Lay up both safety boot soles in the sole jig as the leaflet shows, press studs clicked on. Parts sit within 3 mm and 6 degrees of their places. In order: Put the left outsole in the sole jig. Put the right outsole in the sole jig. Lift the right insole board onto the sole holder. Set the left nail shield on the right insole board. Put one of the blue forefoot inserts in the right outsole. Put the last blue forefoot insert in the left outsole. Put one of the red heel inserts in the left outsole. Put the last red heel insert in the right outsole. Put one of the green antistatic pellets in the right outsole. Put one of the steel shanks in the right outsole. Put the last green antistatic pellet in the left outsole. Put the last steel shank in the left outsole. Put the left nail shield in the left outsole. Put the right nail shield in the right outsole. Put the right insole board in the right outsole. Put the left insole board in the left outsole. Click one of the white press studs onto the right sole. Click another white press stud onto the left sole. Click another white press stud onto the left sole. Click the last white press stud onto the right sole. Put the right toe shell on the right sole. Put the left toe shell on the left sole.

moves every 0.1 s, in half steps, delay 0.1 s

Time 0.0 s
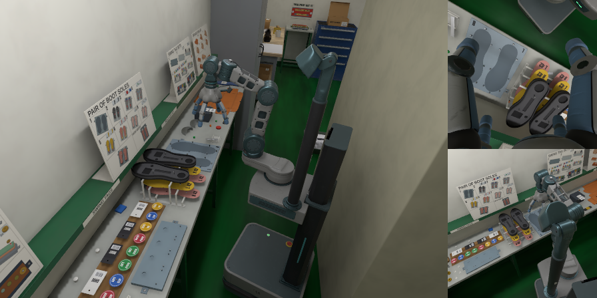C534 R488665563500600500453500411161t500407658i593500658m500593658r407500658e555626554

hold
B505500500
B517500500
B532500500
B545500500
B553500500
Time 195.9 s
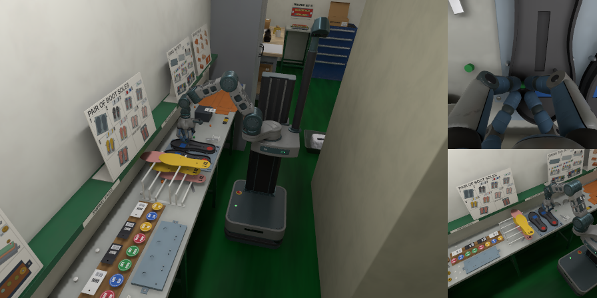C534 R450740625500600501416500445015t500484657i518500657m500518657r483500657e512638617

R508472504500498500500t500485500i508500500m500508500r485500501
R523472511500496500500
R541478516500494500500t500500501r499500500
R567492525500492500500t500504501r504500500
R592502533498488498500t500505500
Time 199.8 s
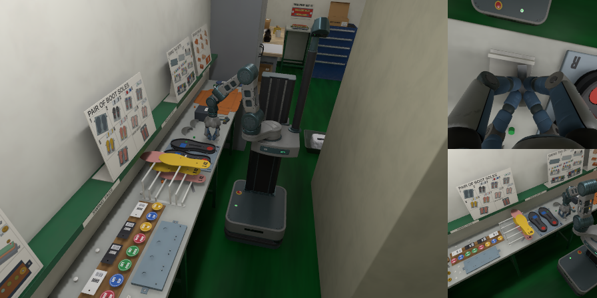C534 R491744641500600500428500430013t500484657i515500657m500516657r485500658e537627619

R479454479500504498500
R462456464500508496500
R441468447500512492500
R427480434498514492500
R418492424498516492500
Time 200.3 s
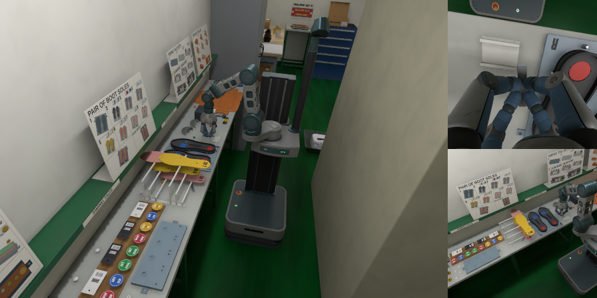C534 R482734632504600500424503435013t500484657i515500657m500516657r485500658e534628615

R418498424498516492500
R431504435498514492500
R448506453498510494500
R471514473500506498500
R490520491
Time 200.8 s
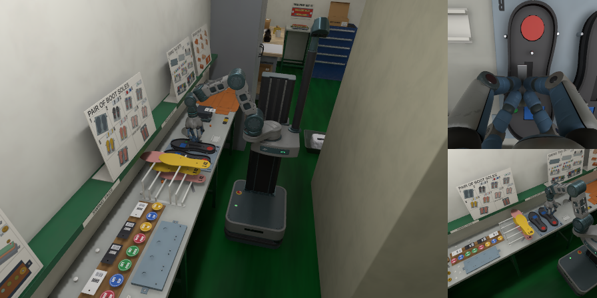C534 R465734616511599498417508445013t500484657i515500657m500516657r485500658e519635613

R500516498
hold
hold
hold
R506508500498500502500
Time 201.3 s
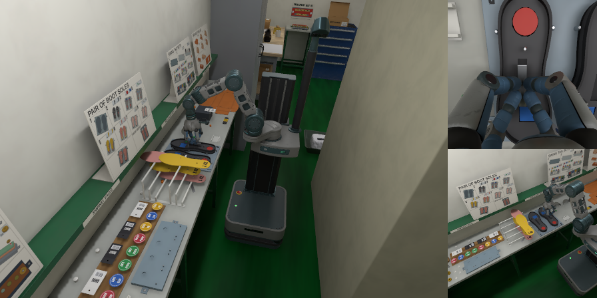C534 R464737615511599498417508445013t500484657i515500657m500516657r485500658e519635613

R514516497500502504500
R512514497500502504500
hold
hold
hold
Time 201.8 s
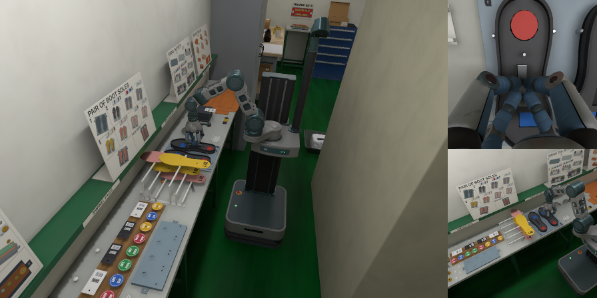C534 R466740615508600498416506446013t500484657i515500657m500516657r485500658e520635612

hold
R500502500
R500506500502500498500
R498506500
hold
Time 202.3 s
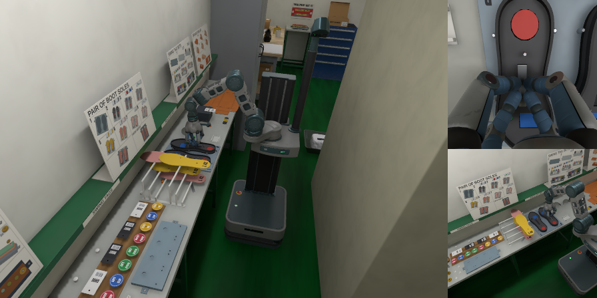C534 R466740615509600498416507446013t500484657i515500657m500516657r485500658e519635612

R498500502
hold
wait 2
Rt500504498i493500497m500493497r507500497
Rt500499499i499500498m500499498r501500498
Rt500494500i506500500m500506500r494500500
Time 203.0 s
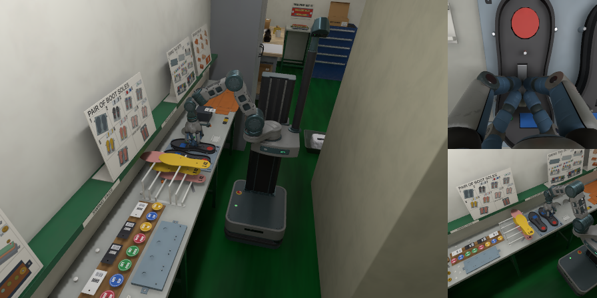C534 R465740615509600498416507446013t500484657i515500657m500516657r485500657e519635612

Rt500492500i508500500m500508500r492500500
Rt500493501i508500501m500508501r492500501
Rt500497501m500504501
Rr498500500
hold
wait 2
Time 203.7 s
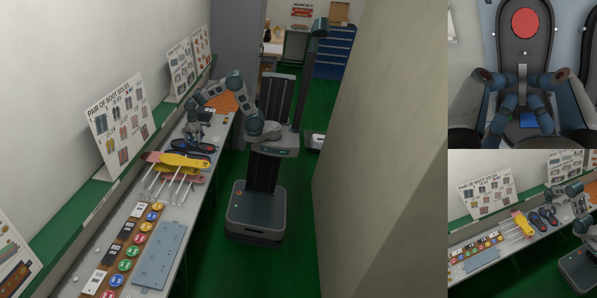C534 R465740615509600498416507446029t500476658i524500657m500524658r476500657e519635612

R500482502t500499500i501500500m500501500r499500500
R498466506
R497466526500498502500
R493478550500498504500
R488490585500500506500
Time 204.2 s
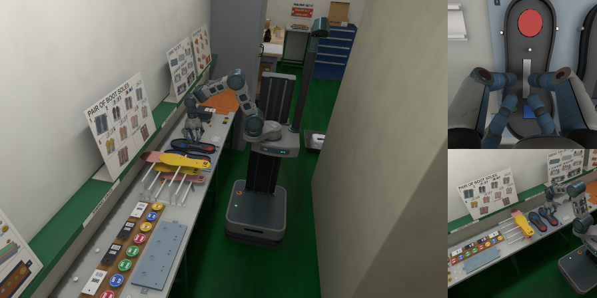C534 R465735620508600499417506445030t500475658i525500657m500525658r475500657e521633615

R485498607502500508500
R488510609503500510500
R489522595502500508500
R491526567502500506500
R494522544
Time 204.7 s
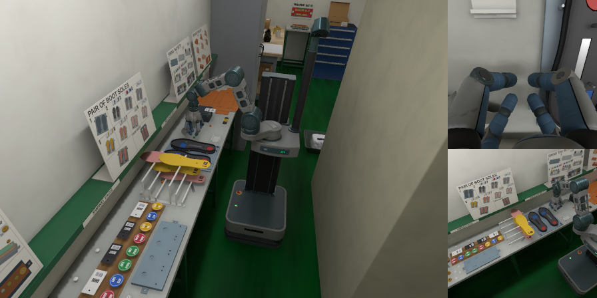C534 R461738645501600500416501445030t500475658i525500657m500525658r475500658e518634626

R499512520500500502500
hold
hold
hold
R498518500
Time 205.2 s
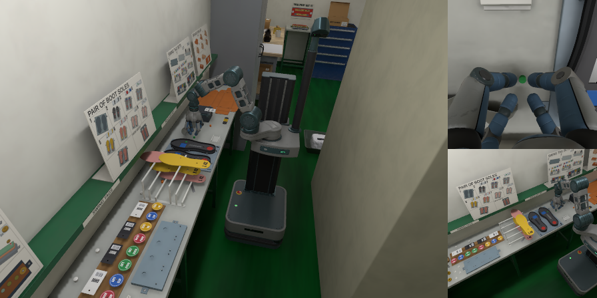C534 R461739647500600500416500445030t500475658i525500657m500525658r475500658e518634627

R498536500
R498542498
R500534498
R502520500
hold
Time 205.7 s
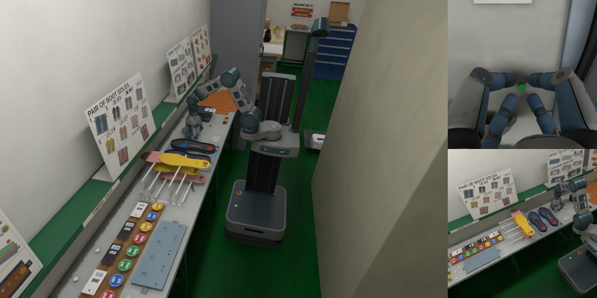C534 R461747647500600500416500445030t500475658i525500657m500524658r475500658e514637629

hold
hold
Rt500506500i495500500m500494500r505500500
hold
Rt500506500i495500500m500494500r505500500
Rt500506500i495500500m500494500r505500500
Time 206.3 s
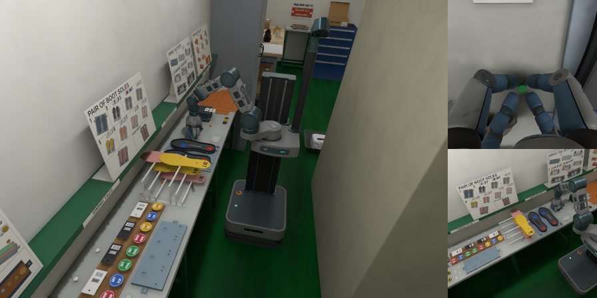C534 R461747647500600500416500445019t500481658i520500657m500519658r480500658e514637629

Rt500506500i495500500m500494500r505500500
Rt500506500i495500500m500494500r505500500
Ri495500500m500497500r505500500
Rt500500499i499500500m500499499r505500500
Rr505500500
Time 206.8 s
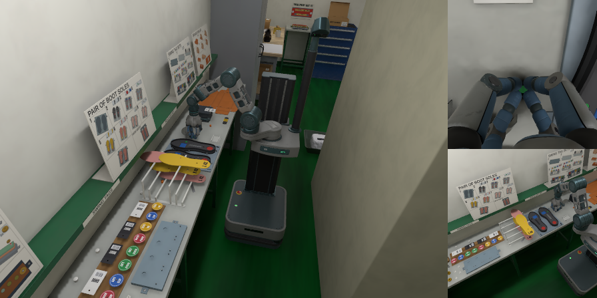C534 R461747647500600500416500445011t500486658i516500658m500516658r486500658e514637629

Rt500505498i495500497m500493497r504500498
Rt500508497i491500496m500491496r505500496
hold
Rr506500497
Rt500506498
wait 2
R500486496
R502468492
R509456480
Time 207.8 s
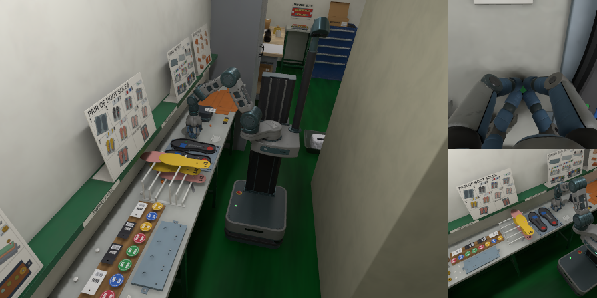C534 R461745647501600500416500445009t500487658i515500658m500515658r487500657e515636628

R518454463
R529450436
R534444416
R527448398
R514460389
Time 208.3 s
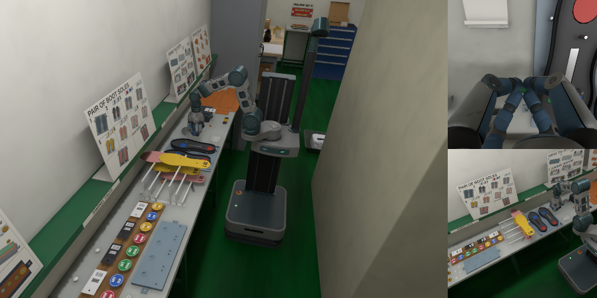C534 R467732632500600500416500445009t500487658i515500658m500515658r487500657e529630616

R494476384
R478488381
R466496382
R458500384
R444500391
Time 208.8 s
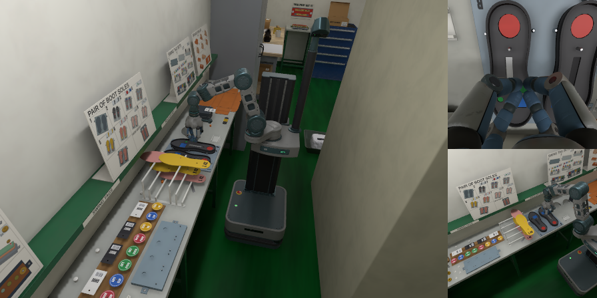C534 R463728602501600500416501445009t500487658i515500658m500515658r487500657e526632605

R431502399
R420502416
R421502434
R438506455
R457514472
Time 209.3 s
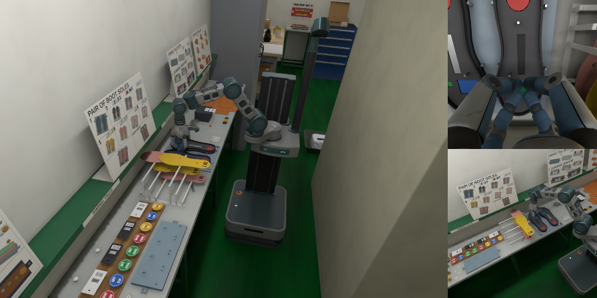C534 R445728580501600501416501445009t500487658i515500658m500515658r487500657e510644597

R477520487m501492497
R492522496
R498516500
hold
hold
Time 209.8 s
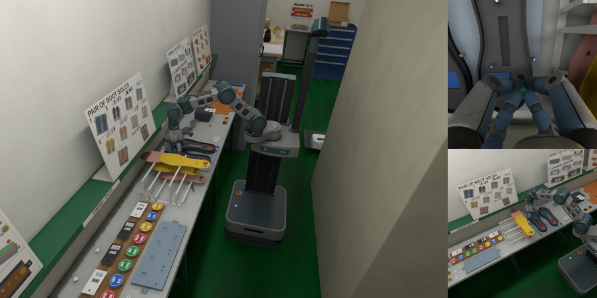C534 R440732577501600500416501445009t500487658i515500658m500515658r487500657e507647596

hold
hold
hold
R500518504500498502500i492501496m501492496r505501497
R502534508i492501496m501492496r505501497
R502538508i492501496m501492496r505501497
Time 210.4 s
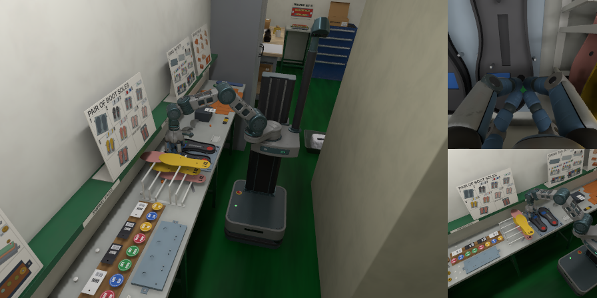C534 R441736578500600500417500444009t500487658i515500658m500515658r487500657e507647596

R500532504i492501496m501492496
R500520500i492501496m501492496r505501498
Ri492501496m501492496r504501498
Ri492501496m501492496r504501498
Rm501492497r504501498
Rm502492497r504501498
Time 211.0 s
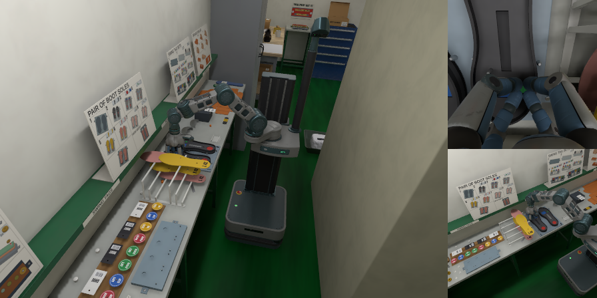C534 R441740578500600500417500444009t500487658i515500658m500515658r487500657e506649596

Rm502492497r504501498
R500500500500502500500i492501496m502492496r504501498
Ri492501496m502492496r504501498
Ri492501496m502492496r504501498
Ri492501496m502492496r504501498
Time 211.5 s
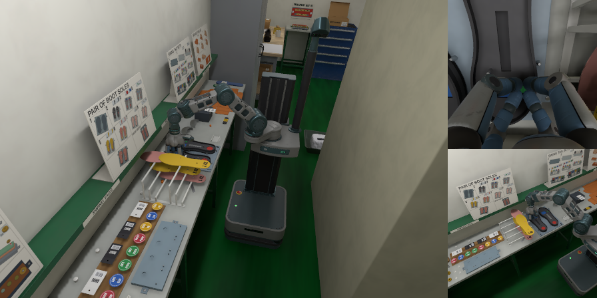C534 R441740578500600500416500445009t500487658i515500658m500515659r487500657e506649596

Ri492501496m502492496r504501498
Ri492501496m502492496r504501498
Rt500505497i494501497m501494497r503501498
Rt500502499i498500499m500498499r501500499
Rt500499500i501500500m500501500r499500500
Rt500497500i503500500m500503500r497500500
Rt500495500i505500500m500505500r495500500
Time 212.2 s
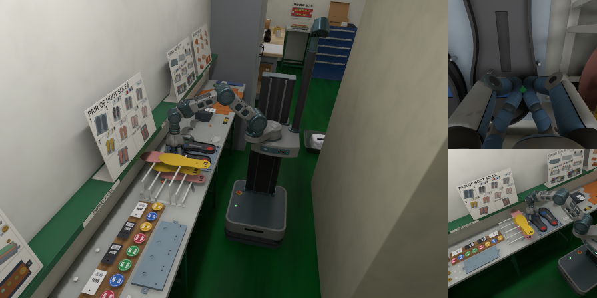C534 R441740578500600500416500445011t500486659i516500658m500515658r486500657e506649596

Rt500494499i505500499m500506499r494500500
Rt500497499i505500499r497500500
Ri505500500
Rt500501500
R502500498
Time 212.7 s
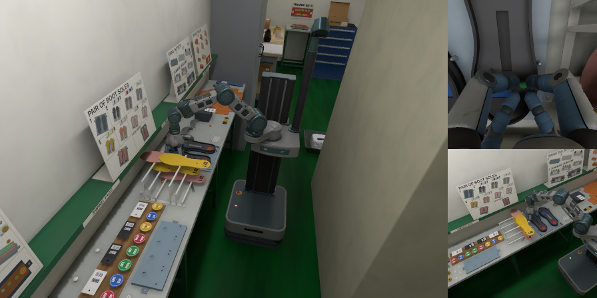C534 R441740578500600500416500445019t500481658i520500656m500519656r481500657e506648596

Ri504500502r500500501
hold
Ri503500502m500502502
hold
R498496498i503500502
R498488496502500498500m500501501
R498486496
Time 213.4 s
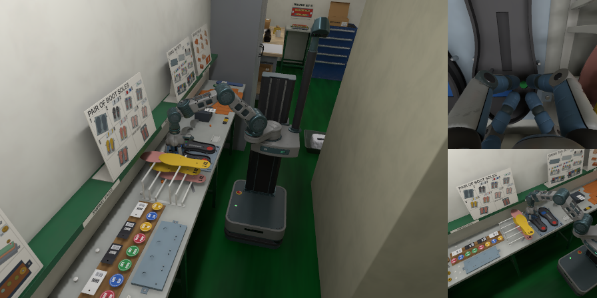C534 R441739578500600500416500445021t500481658i522500658m500521658r481500658e506648596

R498490498i501500501m500499500
Ri496500500m500498500
Ri495500499m500498499
hold
Rt500506499i493500499m500494499r506500499
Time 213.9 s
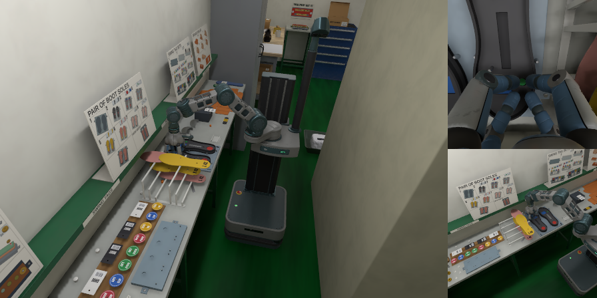C534 R440738578500600501416501445019t500481658i519500658m500519658r481500658e506649595

Rt500506500r506500500
Rt500505500i494500500m500495500r506500500
Rt500505500i495500500m500495500r505500500
Rt500505500i495500500m500495500r506500500
Rt500506500i494500500m500495500r506500500
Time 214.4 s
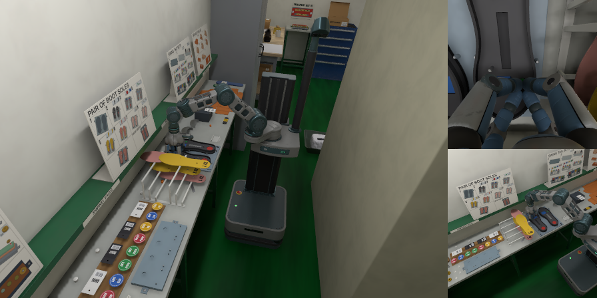C534 R440738578500600501416501445005t500489658i512500658m500512658r488500658e506649595

Rt500506499i493500499m500494499r506500499
Rt500504498i496500498m500497498
Rt500507496i491500495m500492496r510500495
hold
Rt500507497i491500496
hold
R500502500i492500496r509500496
R500508500t500506497r508500496
R500512500
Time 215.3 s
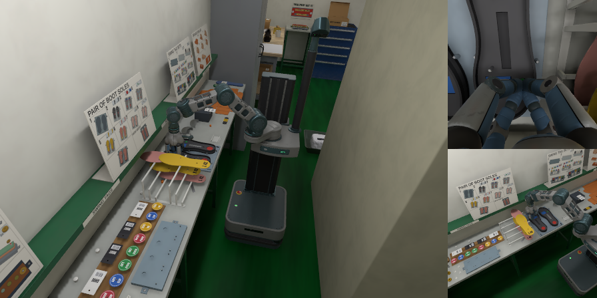C534 R440738578500600501416501445002t500490659i511500659m500511658r489500659e505649595

R500512500i493500496
R502512500
R502512500
R500512500t500505497
R500500500r507500496
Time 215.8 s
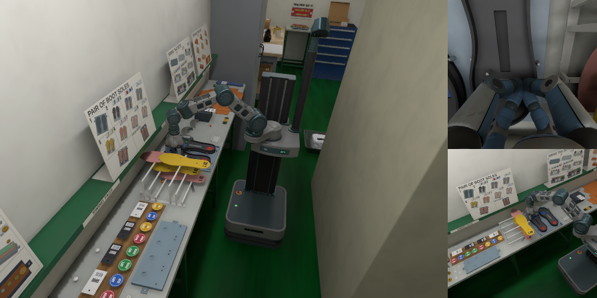C534 R440741578500600501416501445002t500490659i511500659m500511658r490500659e505649595

hold
Rt500505497i493500496m500493497
Rr507500496
Ri494500496
hold
Rt500504497
R500496500t500502498i496500498m500496497r504500497
R500492500498500500500t500496499i502500499m500502498r497500498
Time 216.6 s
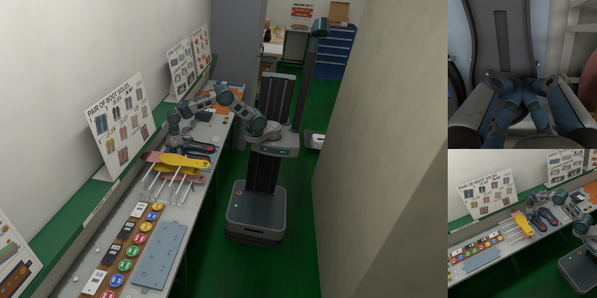C534 R440741578500600501416501445003t500489658i511500658m500511658r489500659e505649595

R500490500t500490500i508500500m500508499r491500499
R500490502t500490500i509500500m500508500r490500500
R500494502500498500500t500494500i507500500r493500500
Ri503500500r497500500
R500500500m500501500
